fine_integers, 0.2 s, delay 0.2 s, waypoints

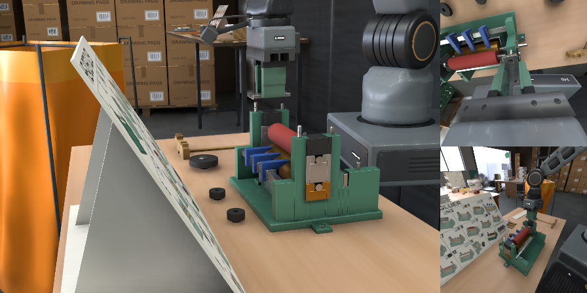R 356 192 165, -1 1 -100, 18 -98 -1, 21. Base. Camera 490 1069 297, -5 -97 -25, -100 6 -3
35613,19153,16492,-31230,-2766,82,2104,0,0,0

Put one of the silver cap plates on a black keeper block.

35604,19106,15903,-31215,-2820,59,1046,18,3,-9
